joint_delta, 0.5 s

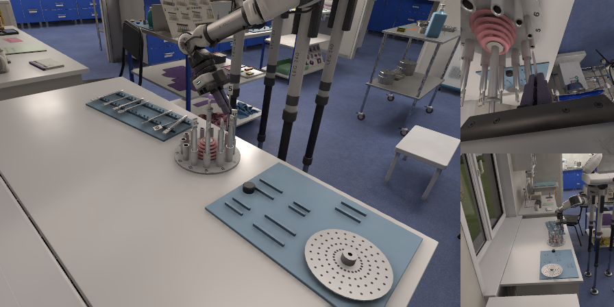R joints -68 111 113 145 102 100 7, 498 162 139, -9 65 -76, -99 -15 -1, 4. Torso joints 647. Base. Camera 1138 751 529, -64 -56 -53, -69 72 7

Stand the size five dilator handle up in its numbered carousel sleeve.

R517477540490533495484496 B500500500
